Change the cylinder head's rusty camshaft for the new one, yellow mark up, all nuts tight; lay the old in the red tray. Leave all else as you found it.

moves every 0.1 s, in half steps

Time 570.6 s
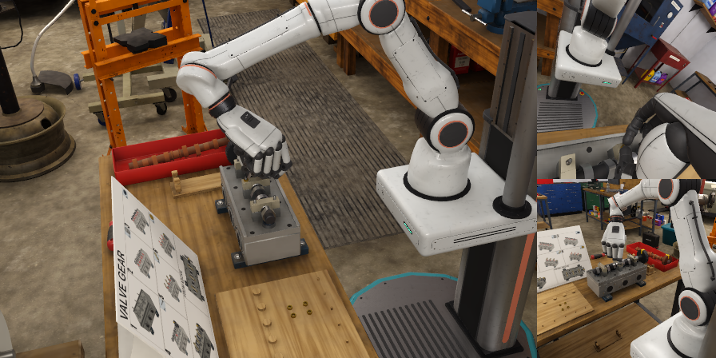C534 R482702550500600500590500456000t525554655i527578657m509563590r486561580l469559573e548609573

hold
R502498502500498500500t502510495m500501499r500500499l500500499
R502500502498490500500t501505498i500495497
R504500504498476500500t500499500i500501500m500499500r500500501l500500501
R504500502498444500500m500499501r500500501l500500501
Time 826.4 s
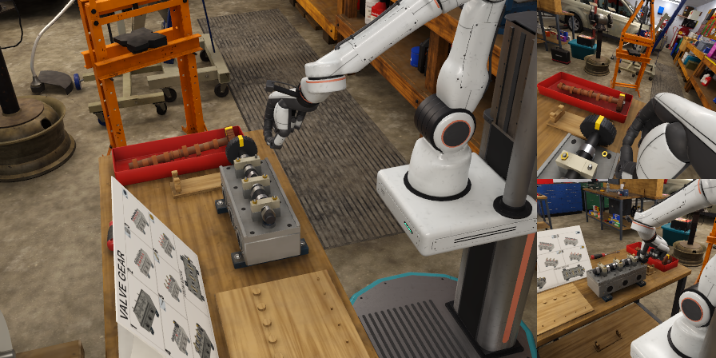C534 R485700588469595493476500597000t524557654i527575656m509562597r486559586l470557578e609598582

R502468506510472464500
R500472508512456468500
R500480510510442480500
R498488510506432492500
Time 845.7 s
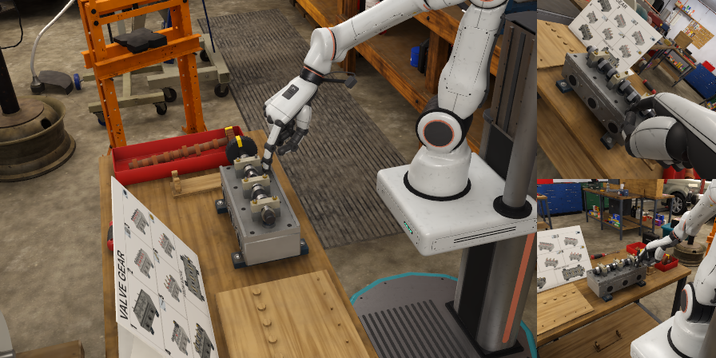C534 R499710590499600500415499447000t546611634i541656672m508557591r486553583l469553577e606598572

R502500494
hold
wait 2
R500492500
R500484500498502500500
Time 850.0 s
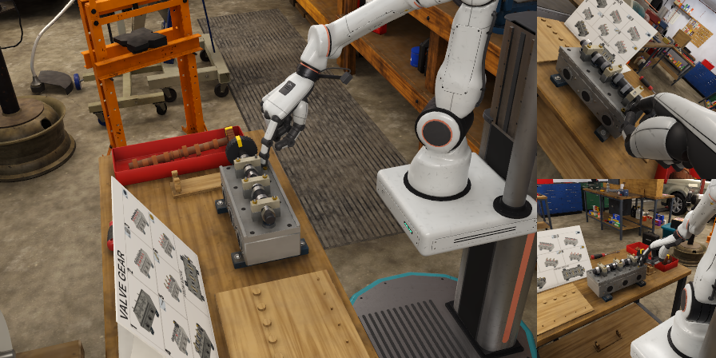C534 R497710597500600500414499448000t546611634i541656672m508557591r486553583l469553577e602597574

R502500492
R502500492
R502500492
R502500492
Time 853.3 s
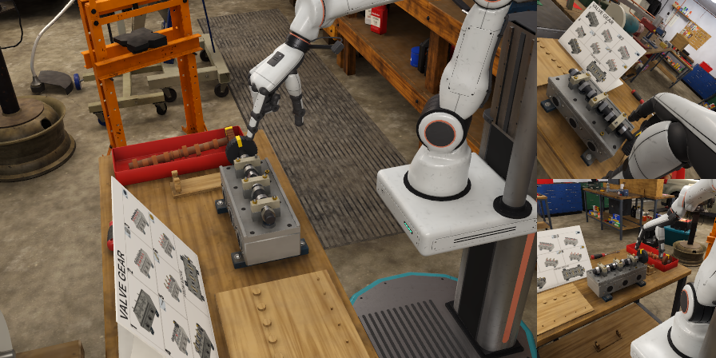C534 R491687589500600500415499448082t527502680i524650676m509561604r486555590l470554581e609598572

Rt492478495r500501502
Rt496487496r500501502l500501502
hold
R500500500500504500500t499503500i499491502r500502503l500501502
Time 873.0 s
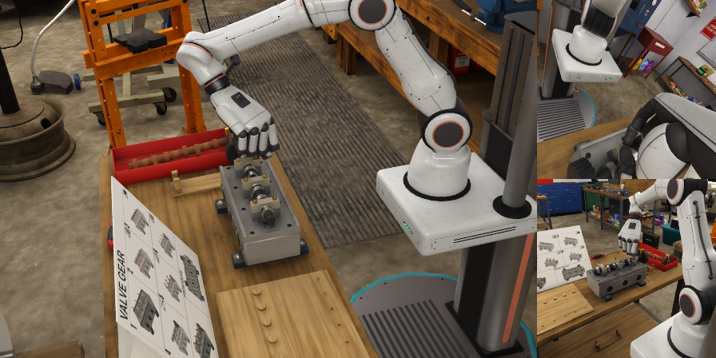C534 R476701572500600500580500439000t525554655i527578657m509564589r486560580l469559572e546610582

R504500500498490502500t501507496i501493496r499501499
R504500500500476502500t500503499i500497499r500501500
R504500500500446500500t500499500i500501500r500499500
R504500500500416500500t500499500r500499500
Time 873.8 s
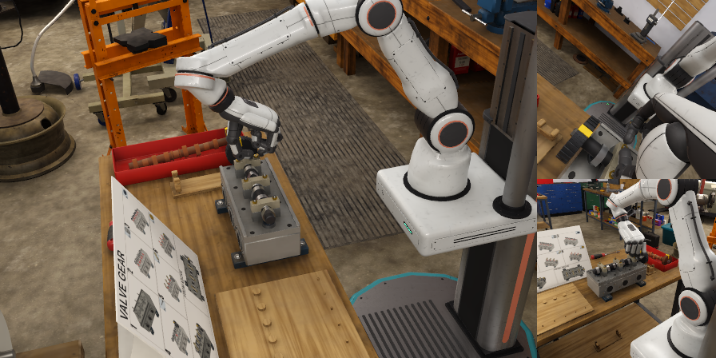C534 R477702572499600498591502541002t525550655i527582657m509564590r486560580l469559572e547610572

R504498502504394498500m500497510r500499505l500498504
R504498502504394500500m499499512r500498510l501497508
R504498502502396502500m499500509l500499505
R502496504502398502500t500500499m500500503r500499506l500500504
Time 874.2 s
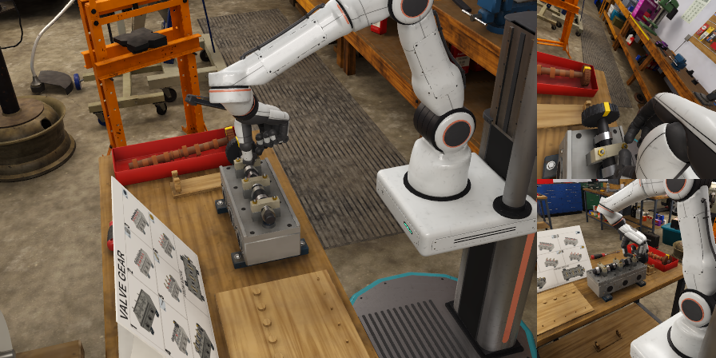C534 R478702573501600498534501594001t525550655i526584657m509561603r486557590l469556581e561603569

R502496504502396502500m500500503r500500503l501500502
R502496504500398502500r500500503l501500502
R502496504500402502500l501500502
R500494504500408502500m500501501l500500502
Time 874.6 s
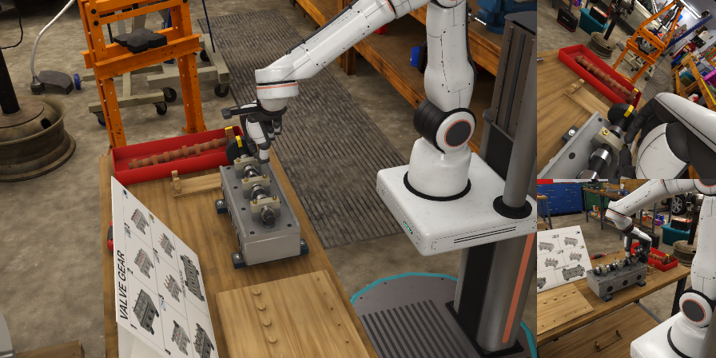C534 R478702574502600499460501592001t525550654i526584657m509561605r486557593l470556583e582598575

R498494502500412504500l500499502
R498494504498414504500
R500496504498424504500m500500501
R498496504498434504500l501500500
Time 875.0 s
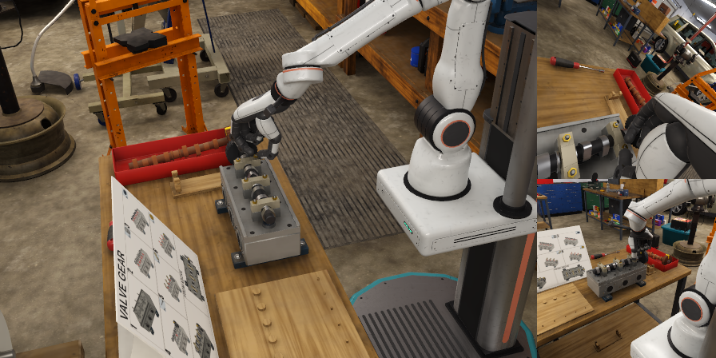C534 R477702574502600500414502552001t525550654i526584657m509562605r486557594l469555585e599597580

R498496502498442504500
R498496502498450502500
R498496502498456502500
R498498502498460504500
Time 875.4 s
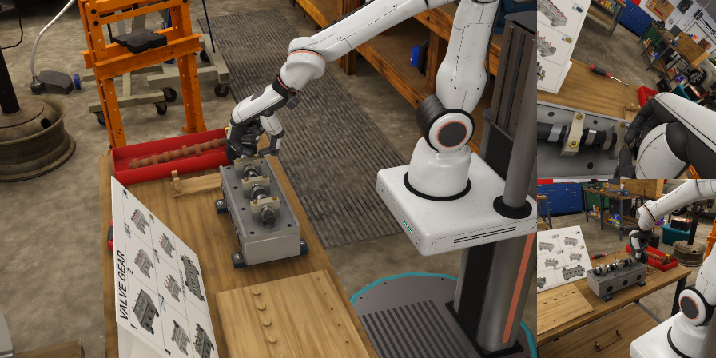C534 R477702574502600501401501517001t525550654i526584657m509561606r486557594l470556584e604598580

R500498502498464504500
R500498502498466502500
R498496500498466502500
R496496500498466502500
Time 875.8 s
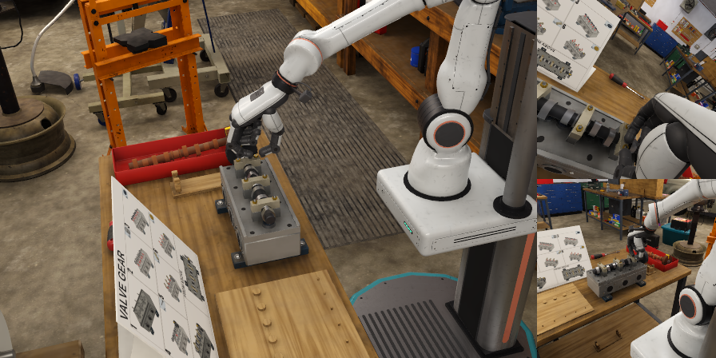C534 R477702574500600501401500490001t525550654i526584657m509561606r486557594l470556584e604598578

R498498500498466500500
R498500502498464500500
R498498502498460500500
R498496500498456500500
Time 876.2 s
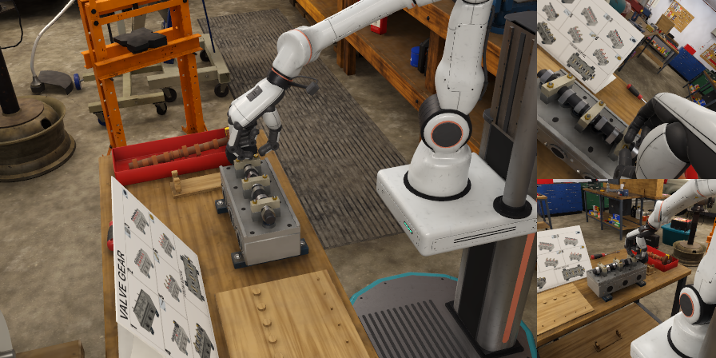C534 R477702574500600501408501461001t525550654i526584657m509561606r486557594l470556584e600597578

R498498500498450500500
R498498502498444500500
R498500502498436500500
R498500500498428498500
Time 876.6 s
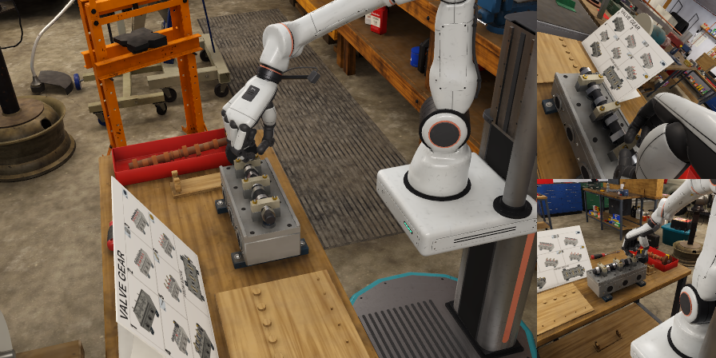C534 R476701574499600501435500424001t525550654i526584657m509561606r486557594l470556584e589597580

R498500500498418498500
R498500500498410498500
R500500498498404496500
R500502498500402496500
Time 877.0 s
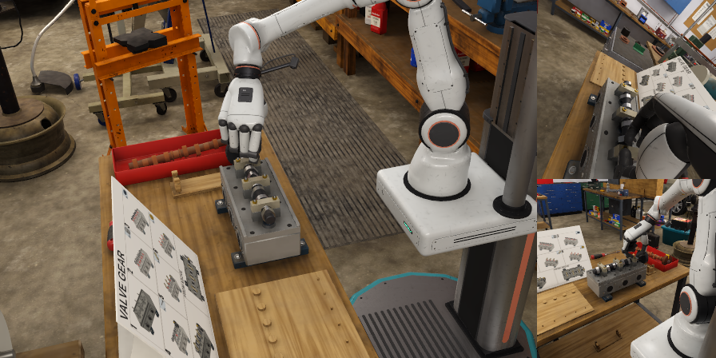C534 R476701573497600500499500400001t525550654i526584657m509561606r486557594l470556584e570600584

R500502498500432496500
R500500500500472494500
hold
hold
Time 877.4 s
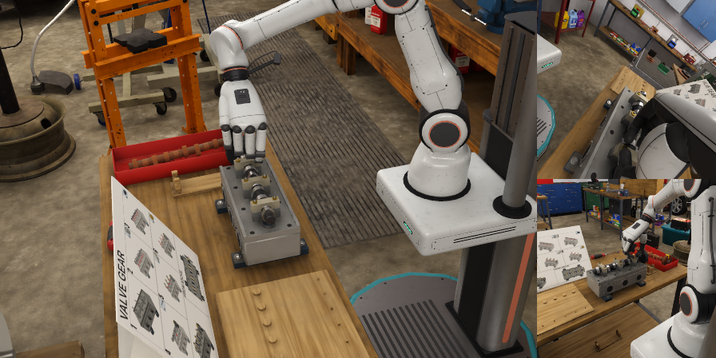C534 R476701573499600500520500402001t525550654i526584657m509561606r486557594l470556584e560603585

R502500500500502498500t500501500i500498499
R502498500500506500500t500505500i501494499
R502498500500512500500
R502498500500520500500i500495500
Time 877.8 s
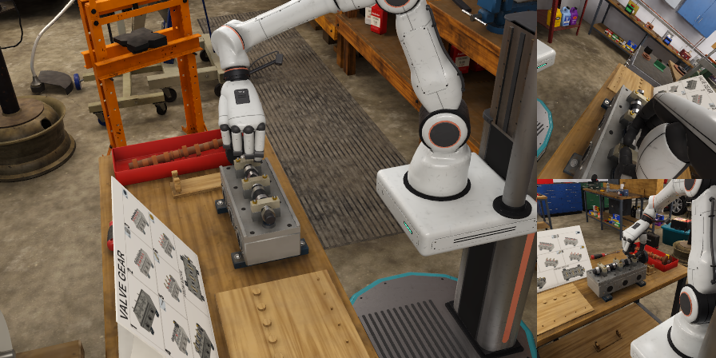C534 R476702573500600500514500401000t524553655i527579656m509561606r486557594l470556584e561603585

R502500502500532500500t500498500i500496500
R502498502500546502500t500499500i499500500
R502498504500568502500t500503498i500497498m500500498r500500499l500500499
R502498504500588502500m500500496r500500496l500500497
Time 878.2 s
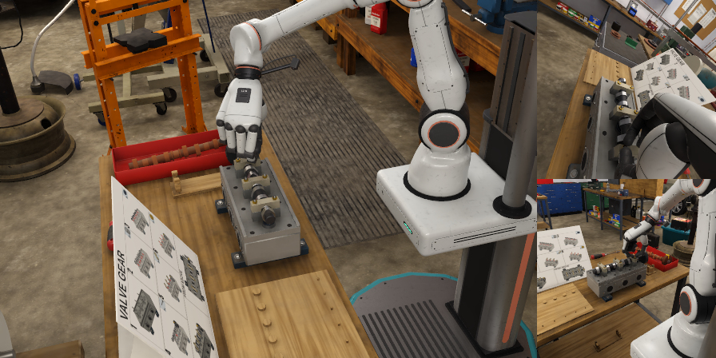C534 R476702573501600500472500404000t524552654i526578656m509562605r486557593l470556584e570600584

R504498504500592504500m500500496
R504498504500590504500i501496498m500500496r500500496l501501497
R504498502500578504500t501505498i501495498m500500496r500501497l501501497
R504498502502566504500m500500496r500501497l500501497
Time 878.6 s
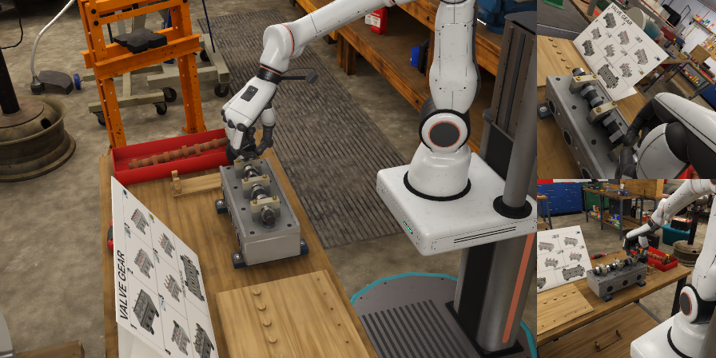C534 R476702574501600499421500439000t523553654i526578656m509562599r486558588l470557580e589597580

R504498500502558502500t502506498i501494498m500500496r500501497l500501497
R504498500502552502500t502507497i501494497m500501496r499501497l500501497
R504498500502546502500i501493496r499501497
R504498500502542502500t502508497i501492496m500501497r499501497l500501498
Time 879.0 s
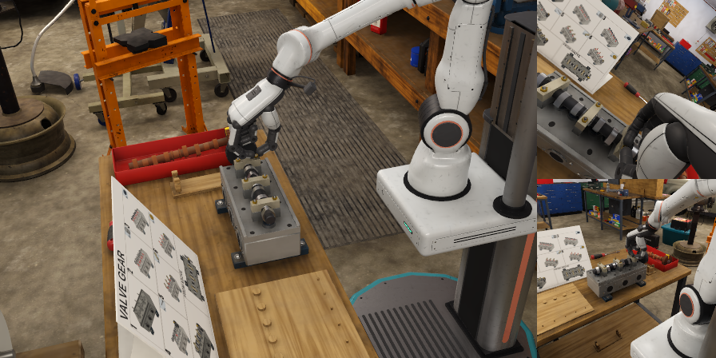C534 R476702574501600499404501474000t524553655i526578657m509563595r486558585l469558576e600597578

R504498500502536502500
R504500500502534502500t502509496i502491495m500500497r500501497l501500498
R504500500502534502500
R504500500502534500500t502510495i502489494m500501497r500502497l501500498
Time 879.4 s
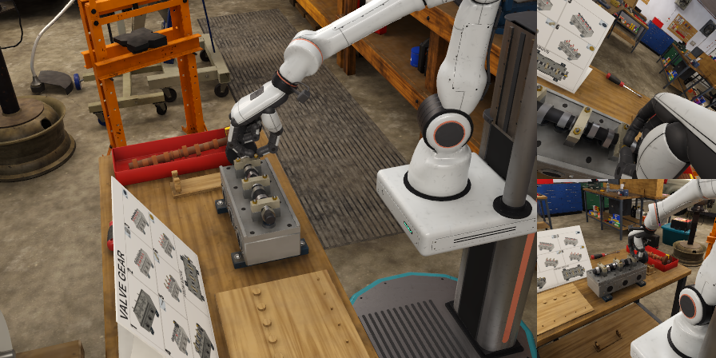C534 R477702574500600499400500500000t524553655i526579657m509563592r486559582l469558574e604598578

R502500500502534500500
R502500500502536500500m500501498r500502498l500501498
R502498500502538500500
R502498500502542500500
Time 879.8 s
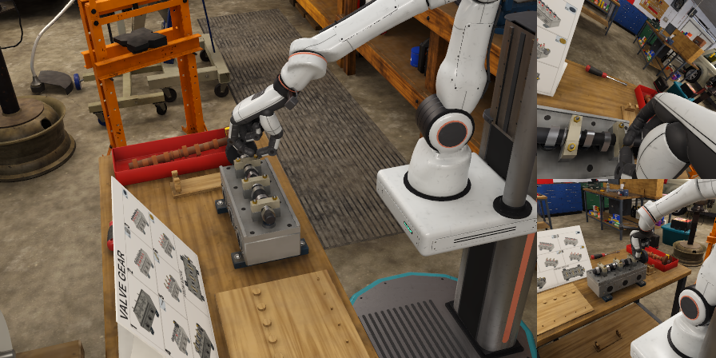C534 R477702574500600499404500529000t525553655i526579657m509564589r486561580l469559572e605598580

R504498500502550500500
R504498498500556500500
R504500498500562500500
R504500496502574498500
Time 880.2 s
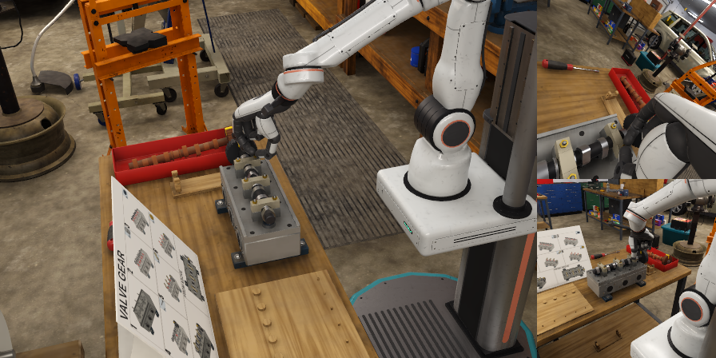C534 R477702574500600499422500562000t525554655i526579657m509564589r486561580l469559572e599597580

R504500494502584498500
R502502494502590498500
R502502494502596498500
R502502494500600498500
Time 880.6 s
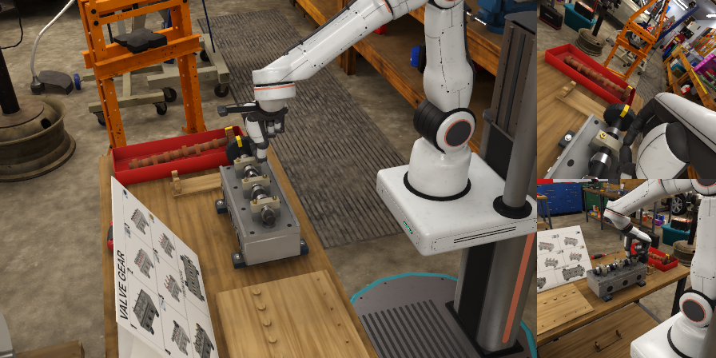C534 R478702574499600500488500599000t525554655i526579657m509564589r486561580l469559572e581598574

R500502494500602498500
R500502494500606496500
R498502496498608498500
R498502496498606498500
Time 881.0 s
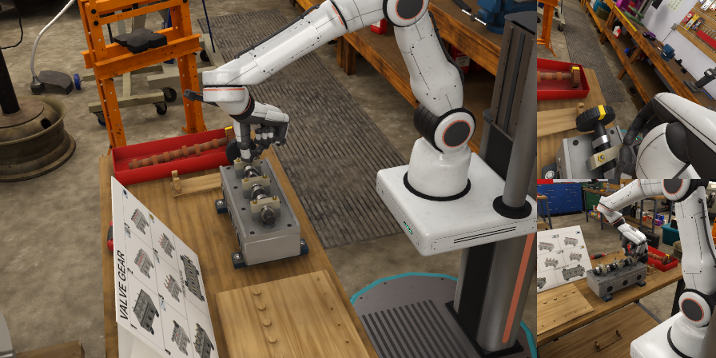C534 R478702573499600500563501578000t525554655i526579657m509564589r486561580l469559572e559604569

R498502498498606498500
R498502498498608498500
R498502498498608500500
R498500500498606500500
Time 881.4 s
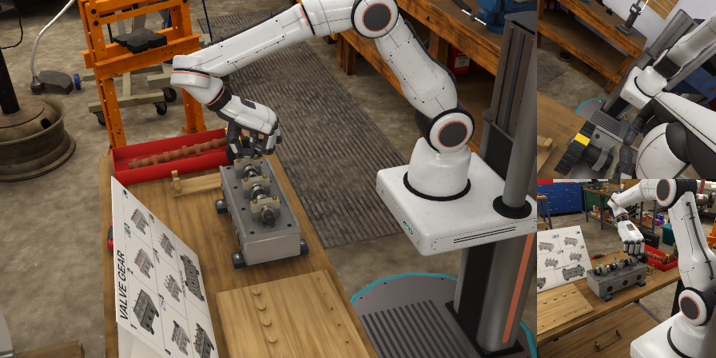C534 R477702572499600500600501508000t525554654i526579657m509564589r486561580l469559572e545611573

R498500500498606500500
R498502502498604500500
R500502502496590502500
R502500502496550502500
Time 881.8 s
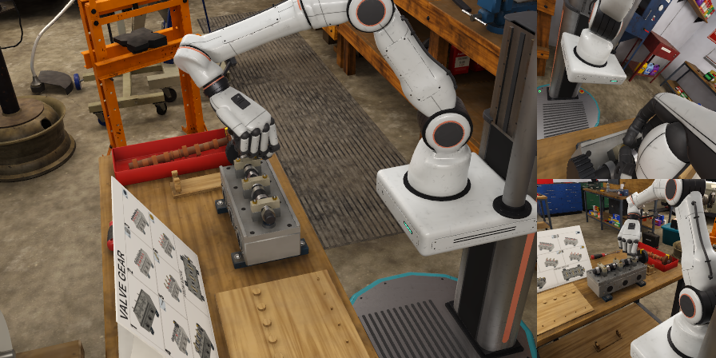C534 R476702572500600500581500441000t525554654i526578657m509564589r486561580l469559572e545611581

hold
hold
R504500500498490502500t500508496i502490495
R504500500500476502500t500504499i501495498
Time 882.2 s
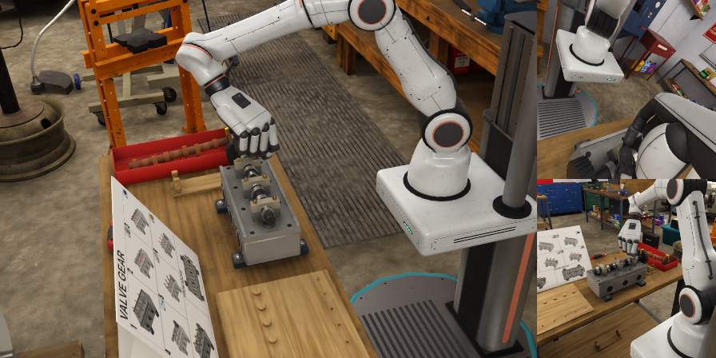C534 R476702572499600499583500444000t525553655i526578657m509564589r486561580l469559572e546611582

R504500500500446500500t500499500i500501500
R504500500500416500500
R504500500500402500500t500498500i499503500
R504500500502396500500t500497500i499503500
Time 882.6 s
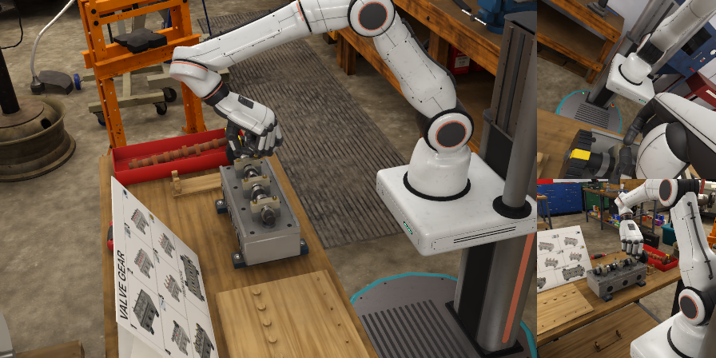C534 R477702572499600498600501503000t525552655i526580657m509564589r486561580l469559572e544612576

R504500500504396498500t500497500i499504500
R504498500504394498500i500502500
R504498502504394500500i500502500m500498507r500497504l501498505
R504496502502394500500m500499508r500496506l500498504
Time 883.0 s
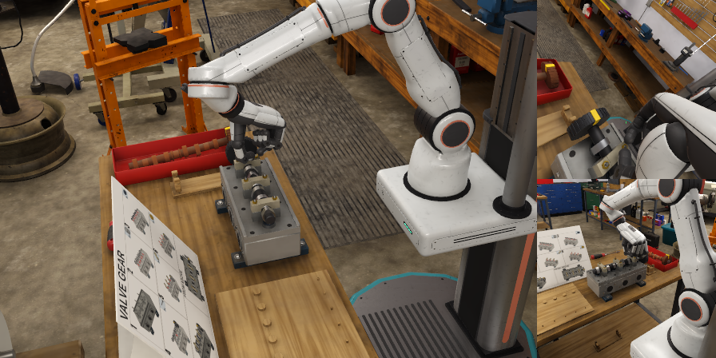C534 R478702572500600498568501574001t525550655i526583657m509563593r486559582l469558575e552607570

R504496502502396500500m500500508r500497510l501497509
R502496502502396502500m500500504
R502498502502396502500m499500503r500500506l500500504
R504496504502400502500m499500503l500500503
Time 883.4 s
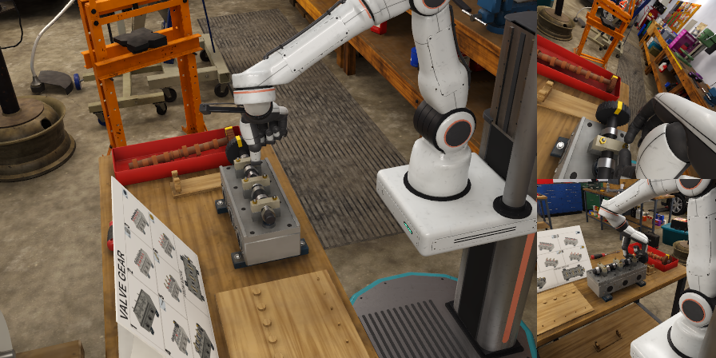C534 R478703573501600499496501600002t525549655i526584657m509563599r486557591l469556582e571600571

R502496504500402502500m500500503r500500503
R500494504500406502500m500500503
R500494504500412504500m500500503l501500502
R498494504498414504500m500500503
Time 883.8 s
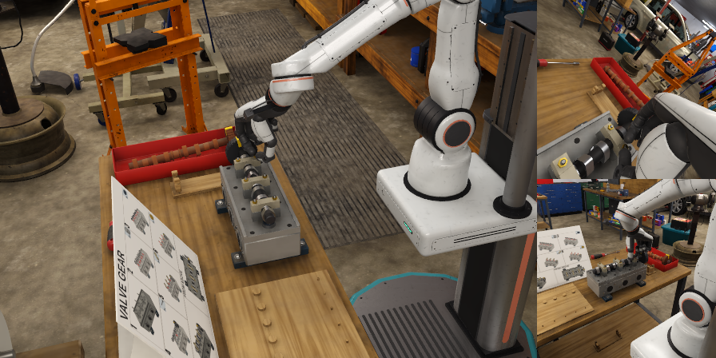C534 R478702574502600500432501574002t525549655i526584657m509562603r486557593l470556584e591597578

R498496504498422504500m500500503
R498496502498434504500
R500496502498442502500
R500496502500450502500m500500501
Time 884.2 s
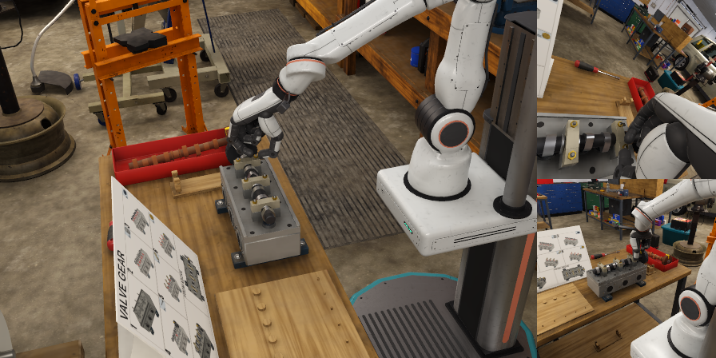C534 R477702574502600500405502533002t525549655i526584657m509562605r486557593l470556585e603597580

R498496502498456504500
R498498502498460504500
R498498502498464502500
R500498500498468502500
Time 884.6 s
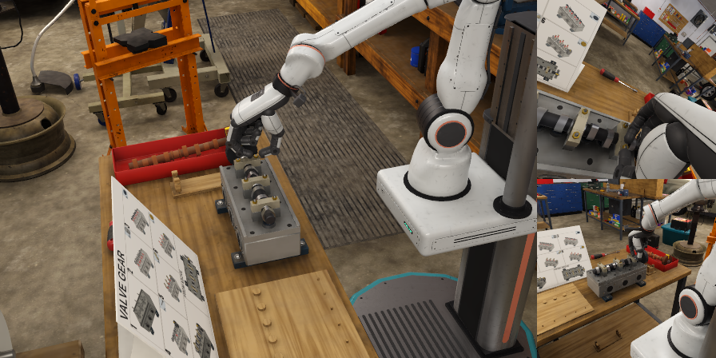C534 R477702574501600500400501504002t525549655i526584657m509562605r486557593l470556585e605598579

R498498500498468502500
R498498500498466500500
R498496500498466500500
R498498500498464502500
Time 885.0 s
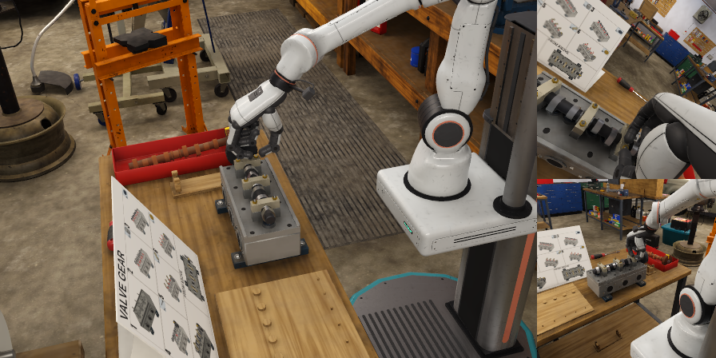C534 R477702574500600501402500478002t525549655i526584657m509562605r486557593l470556585e602597578

R498498502498460502500
R498498502498456500500
R498498500498448500500
R498498500498444500500
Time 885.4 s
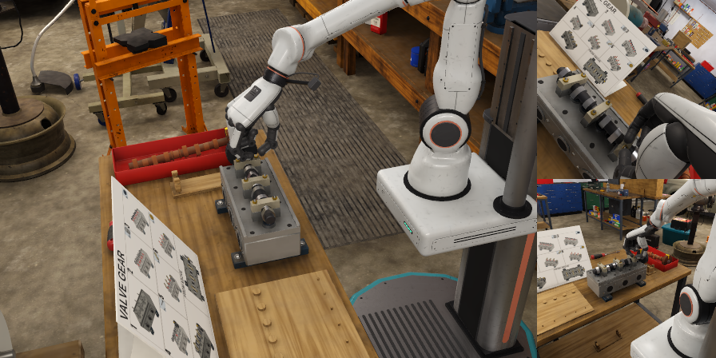C534 R476702574499600501417500445002t525549655i526584657m509562605r486557593l470556585e596597578

R498500500498438500500
R498500500498428498500
R498500500498418498500
R500500500498410498500
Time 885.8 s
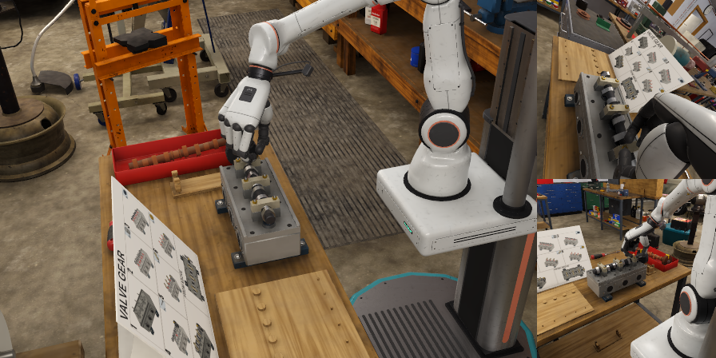C534 R476702573498600501461500408002t525549655i526584657m509562605r486557593l470556585e580598582

R500500498500404496500
R500502498500402496500
R500502498498426496500
R500500498498468496500
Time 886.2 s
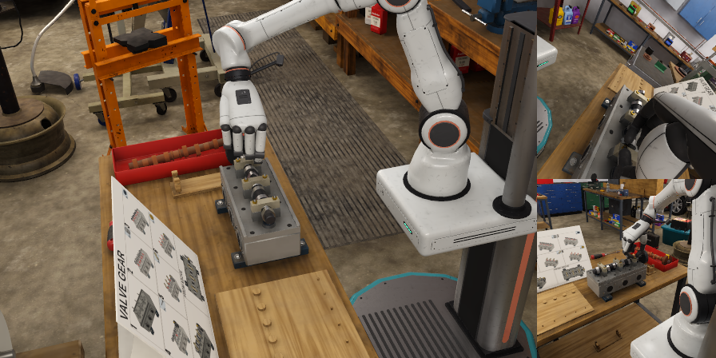C534 R476702573497600500517500402002t525549655i526584657m509562605r486557593l470556585e562603585

R500498500500494496500
hold
R502500500i500499500
Rt499505500i500495500
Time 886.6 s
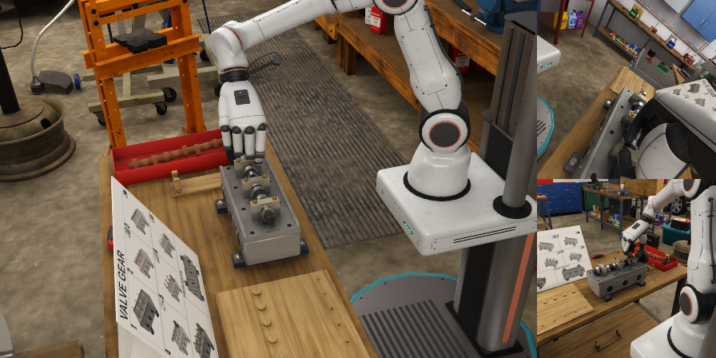C534 R476702573499600500520500402002t525550655i526584657m509562605r486557593l470556585e560604586

R502498500500504500500
R502498502500510500500i501494500
R502498502500516500500t500499500i501494500
R502500500500526500500i501494500
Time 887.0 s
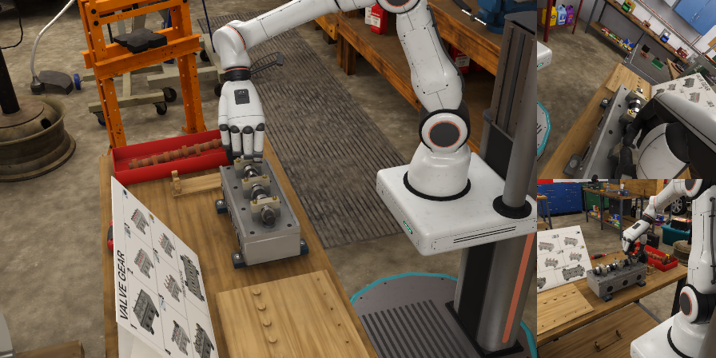C534 R476702573500600500510500401000t524552655i526578658m509562605r486557593l470556585e561603586

R502500502500538500500t501502499i500497498m500500499l500500499
R502498504500558500500t501505498i500498497m500500497r500500497l500500497
R502500506500582502500m500500496r500500496l500500496
R504498504500592504500m500500495r500500496
